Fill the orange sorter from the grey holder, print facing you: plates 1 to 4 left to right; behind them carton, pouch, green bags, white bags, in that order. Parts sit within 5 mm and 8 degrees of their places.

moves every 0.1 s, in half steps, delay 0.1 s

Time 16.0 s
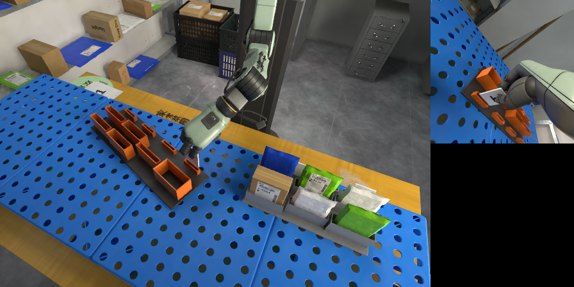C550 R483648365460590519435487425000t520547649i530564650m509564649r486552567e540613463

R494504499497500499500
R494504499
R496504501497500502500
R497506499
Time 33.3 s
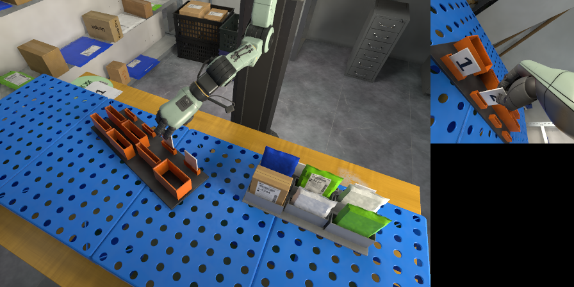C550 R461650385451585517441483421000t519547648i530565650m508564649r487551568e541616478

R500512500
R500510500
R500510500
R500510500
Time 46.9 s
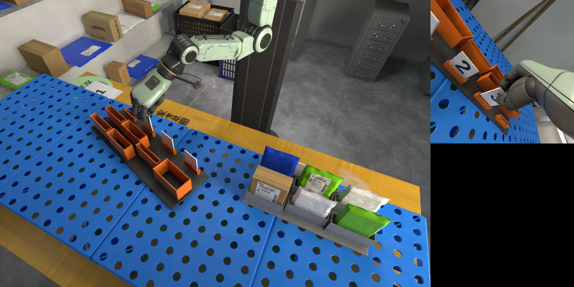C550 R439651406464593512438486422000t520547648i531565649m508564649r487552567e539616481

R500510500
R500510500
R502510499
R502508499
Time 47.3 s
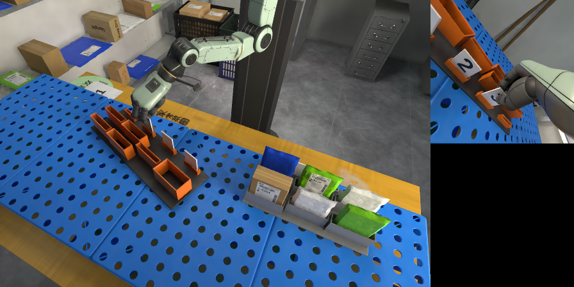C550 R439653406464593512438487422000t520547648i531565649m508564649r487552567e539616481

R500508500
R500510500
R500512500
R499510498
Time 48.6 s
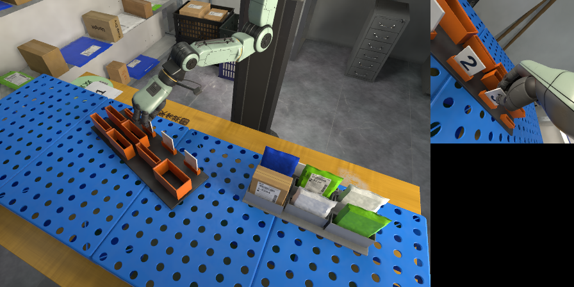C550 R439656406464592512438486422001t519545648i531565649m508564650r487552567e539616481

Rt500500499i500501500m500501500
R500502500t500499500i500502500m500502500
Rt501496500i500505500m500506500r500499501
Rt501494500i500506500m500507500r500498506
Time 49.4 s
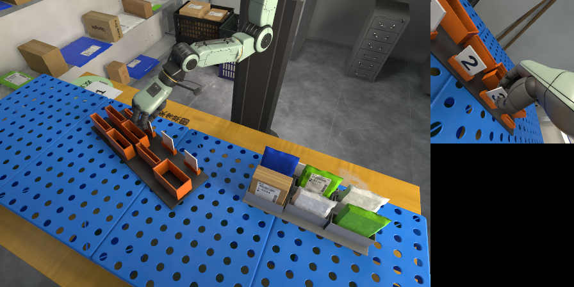C550 R439657406464593512438486422014t520539649i531573650m508573650r487550576e540616482

R500496500
R500492500r500499502
R500476500r500500501
R500458500
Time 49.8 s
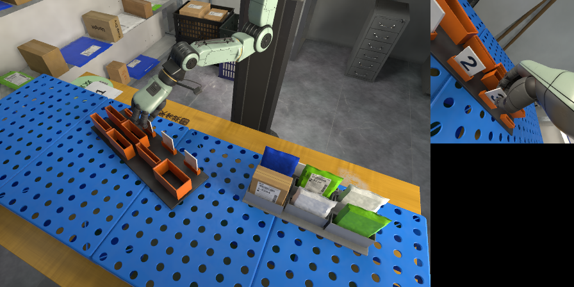C550 R439656406464593512438487422014t520539649i531572650m508573650r487548579e539616481

R509442496498498501500
R524434493
R553438486499496503500
R584448475498494504500
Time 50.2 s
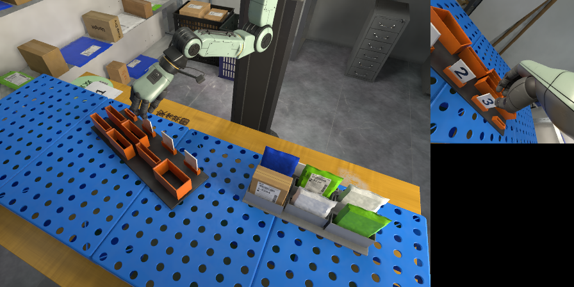C550 R443643405463592511440485422014t520539649i531572650m508573650r487548580e540616481

R607462469496494505500t500499500i500501500m500501500
R615472467497492507500
R616482466497492507500i500502500m500502500
R613488468496492505500m500501500
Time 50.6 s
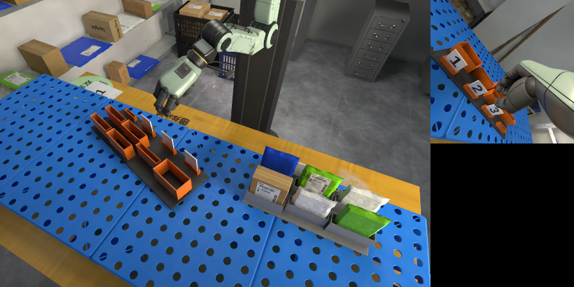C550 R466634397458590507445480419016t519538649i531573650m508573650r487548580e546616488

R610490470495492503500t500499500m500501500
R607492469495492503500i500501500
R608494471496490505500
R606496472496490505500t500499500i500501500m500501500
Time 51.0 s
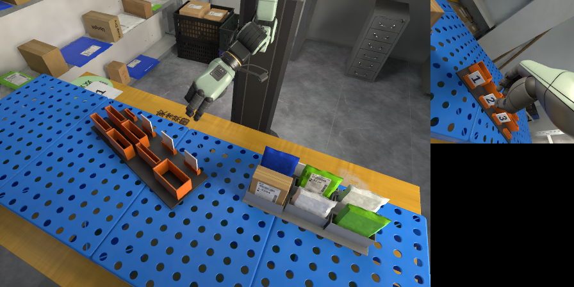C550 R489632390453588501450475417018t519538649i531575650m508575650r487548580e548616495

R606498472495490503500
R608500471495490503500i500501500m500501500
R608500471493488504500
R611500472493486504500t500499500m500501500
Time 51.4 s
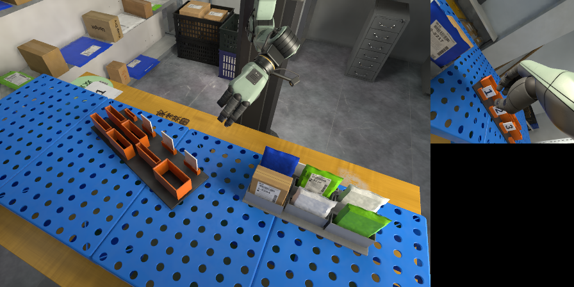C550 R515631382449586493459468414020t519537649i531576650m508576650r487548580e544616496

R617504470492486503500
R620506468491486504500
R623510464492486506500
R623516461492486506500
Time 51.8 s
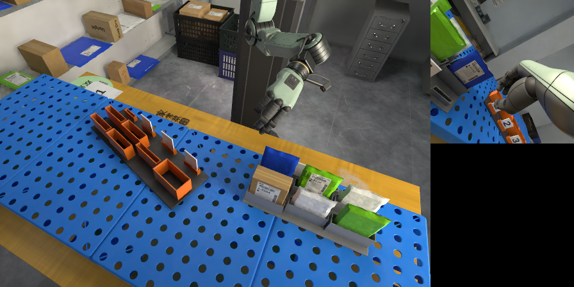C550 R537631376446583483468462413021t519536649i531576650m508576650r487548580e544616492

R621522458492486503500
R615528457492486503500
R598538459494488502500
R574546463497492502500
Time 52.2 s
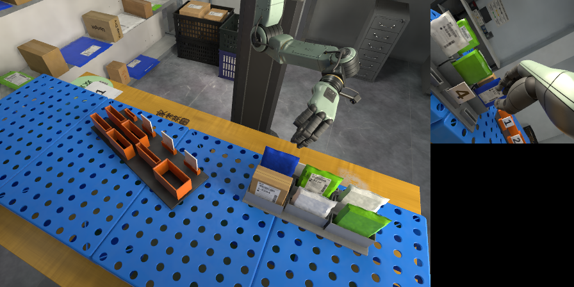C550 R565637365445579472479455413021t519536649i531576650m508576650r487548580e551616479

R544546473
R521542484
R506528491501498497500
R502514496
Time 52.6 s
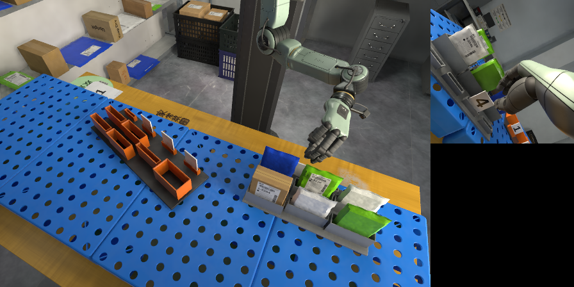C550 R571645360444578471481454413021t519536649i531576650m508576650r487548580e554615475

hold
hold
hold
R498504497
R496512493
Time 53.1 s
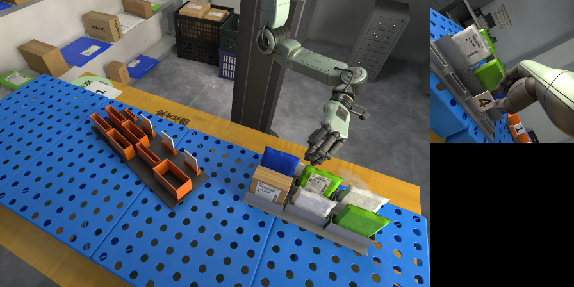C550 R571646360445579471481455413021t519536649i531576650m508576650r487548580e554615475

R494524492
R495536489t500503500i500498500m500499500
R496542493t500504499
R499538498t501510498i499495499m500496499r500500498
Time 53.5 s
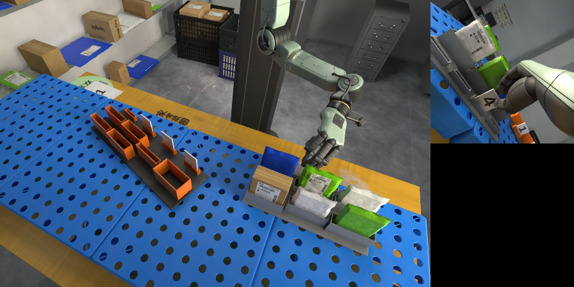C550 R570653358445579471481455413019t519537649i531575650m508576650r487548580e555615474

R501526502t500503500i500497500m500498500r500500501
R501514502t500503500i500495500m500496500r500500501
Rt500501501m500496501r500500501
Rt500503500i500495500m500496500
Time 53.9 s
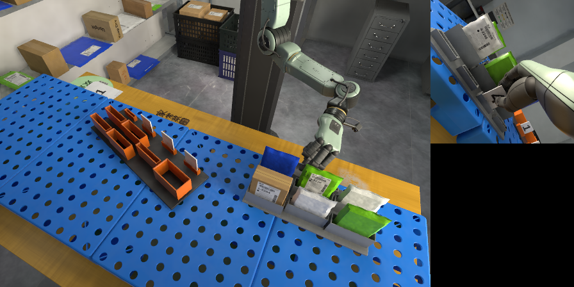C550 R570658358445578471481454413010t520542648i531570650m508572650r487548580e555615473

Rt500503500i500495500m500495500
Rt500504500i500495500m500495500
Rt500499500i500499500m500495500
Rm500495500
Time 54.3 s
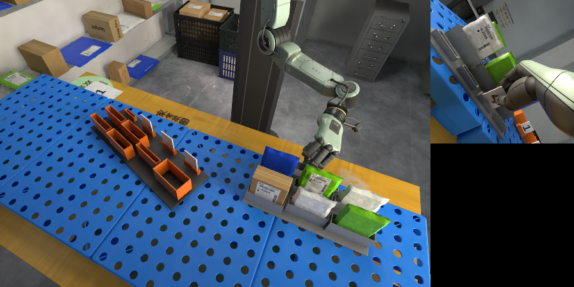C550 R570658358445579471481455413003t520544649i531566651m508566650r487548580e555615473

Rt500508497i499494498m500498498r500500499
Rt501519494i498490496m499495496r500500497
Rt503527490i497487495m499491494r500500496
R501496502t503526490i497487495
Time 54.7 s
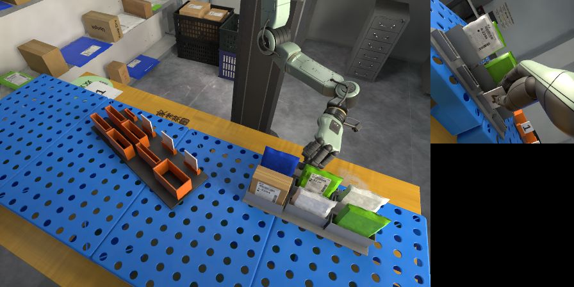C550 R570658358445579471481455413000t519545648i531565650m508565649r487548578e555615473

R501488504r500500496
R503474512m499490495
R505460518r500500497
R499446520r500501497
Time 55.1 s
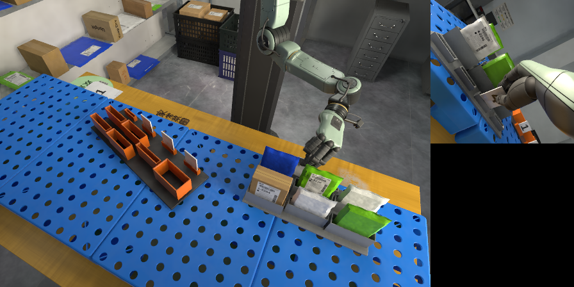C550 R571654360446579471480455413000t519546648i530564650m507564649r487548574e554615474

R485436524503502501500
R456436534506506498500r500501497
R425442543508510497500
R401452547511514498500r500501497
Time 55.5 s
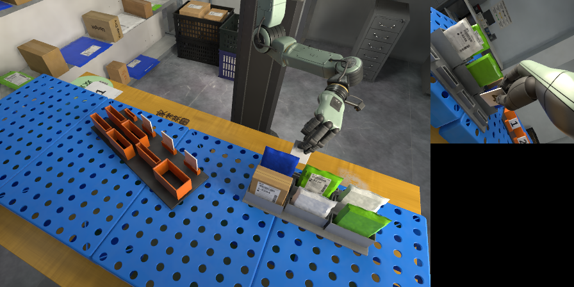C550 R564640367446580475478457412000t519546648i530563650m507564649r487549570e551616479

R391460549511514498500
R385466548512516497500
R384472546512518497500m500491496r500502499
R384476546512518497500
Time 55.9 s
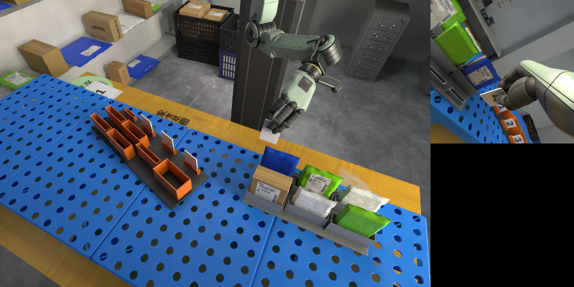C550 R537631380447584489465467412000t519546648i530563650m507564649r487551568e544616491

R381480546513518498500
R385484543512518497500
R390488540511516498500
R393490538511516498500
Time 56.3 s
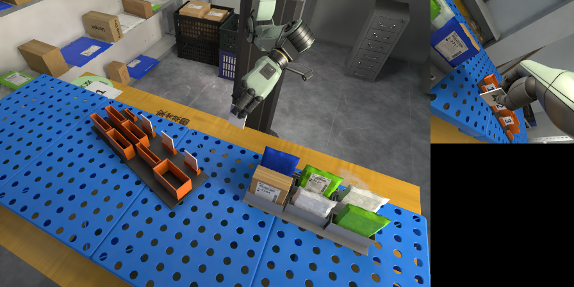C550 R516628390450587502455476414000t519546648i530563650m508564649r487552567e544616496

R395492537509516496500
R399496536508514497500
R401498535504510499500
R401500535504508499500
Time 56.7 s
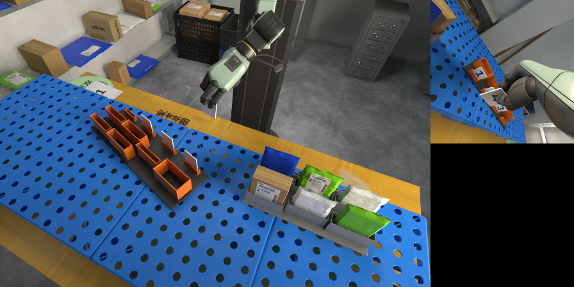C550 R493627399454588512446483418000t519546648i530563650m508564649r487552567e547616496

R402502537504508499500
R402504534502508499500
R401506535500506500500
R398508534500506500500
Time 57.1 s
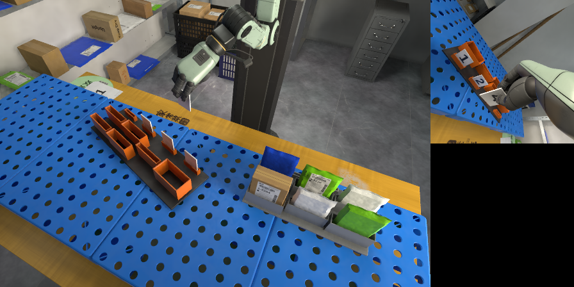C550 R472627407457589516441486420000t519546648i530563650m508564649r487552567e549616493

R396510536
R390514537500504500500
R384516539500506500500
R380522537
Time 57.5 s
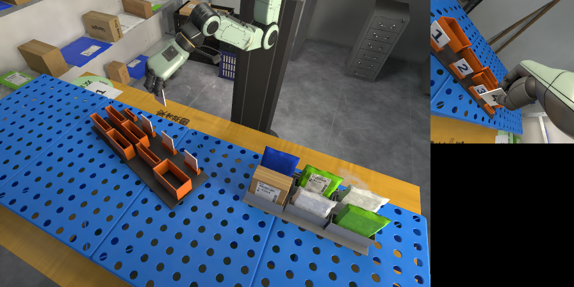C550 R449630416458589518439487422000t519546648i530563650m508564649r487552567e546616487

R382528536500504500500
R391536534500504500500
R408542528498504501500
R436548519
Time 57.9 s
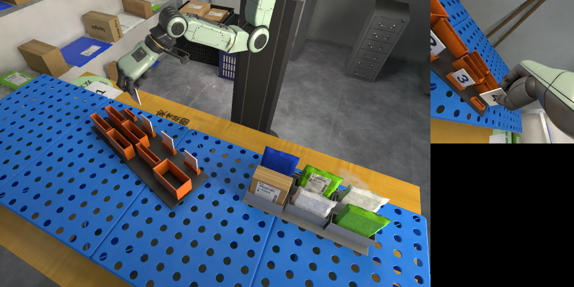C550 R425636424460590519436488424000t519546648i530563650m508564649r487552567e536616481

R463550510500502500500
R483540504
R496530501
R500518500
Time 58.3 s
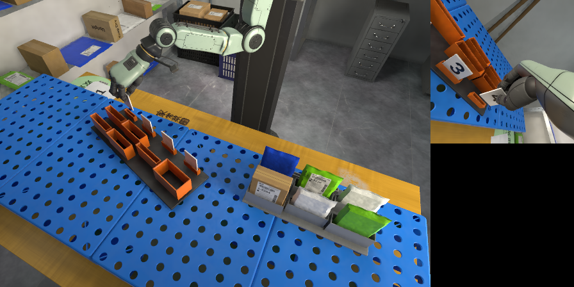C550 R418646427461590519435488425000t519546648i530563650m508564649r487552567e532615480

R500508500
hold
R500502500
hold
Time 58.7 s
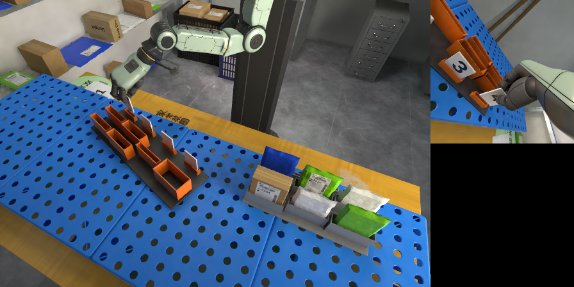C550 R418647427460590519435487425000t519546648i530563650m508564649r487552567e532615480

hold
hold
R500502500497500502500
R499504498494500502500
R501506497492500503500
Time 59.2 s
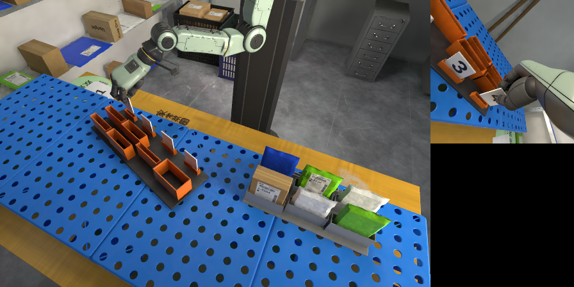C550 R418648427460590517435485425000t519546648i530563650m508564649r487552567e533615481

R502508499492500503500
R502510499
R500510500
R500510500
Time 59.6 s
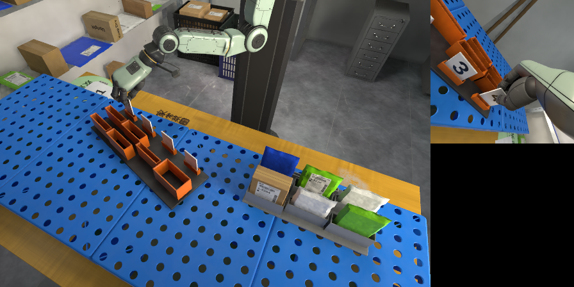C550 R418650426458590514436482426000t519546648i530563650m508564649r487552567e534616481

R500510500
R500510500
R502508499
R502508499
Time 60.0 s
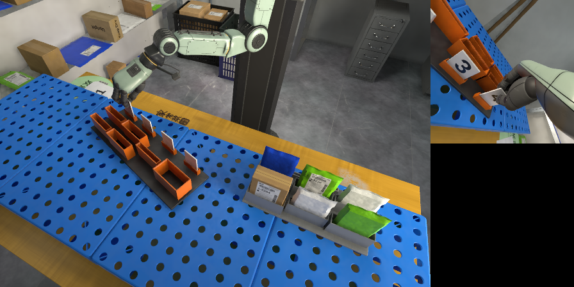C550 R418652426458590514436482426000t519546648i530563650m508564649r487552567e535616481

R500510500
R500510500
R500510500
R500510500t505525490m499492496
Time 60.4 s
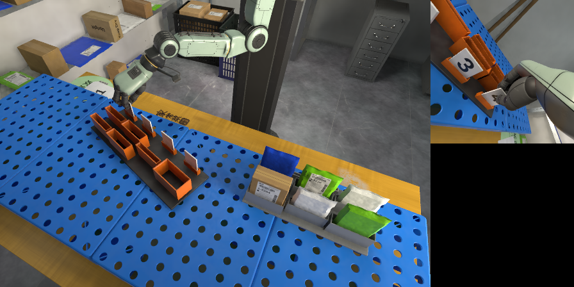C550 R418654426458590514436482426000t519546648i530563650m508564649r487552567e535616482

R500510500
R502510499
R502508499
R500506500
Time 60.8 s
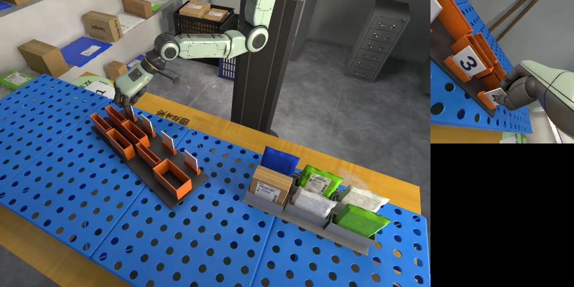C550 R418656426458590514436482426000t519546648i530563650m507564649r487552567e535616482

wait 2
Rt504520492i498490496m500494497
Rt501508498i499496499m500498499
Rt500499500i500501500m500501500
hold
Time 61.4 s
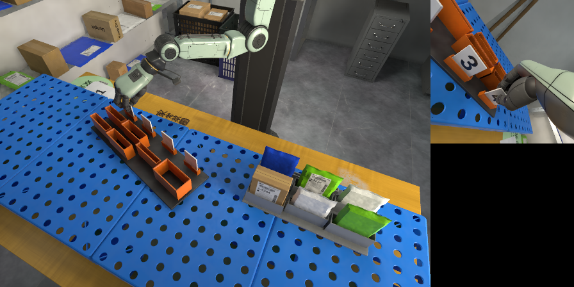C550 R418657426458590514436482426000t519546648i531564650m508565649r487552567e535616482

Ri500501500
Rt501500500i500501500m500501500
Rt501498500i500503500m500503500
Rt501494500i500509500m500507500r500499503
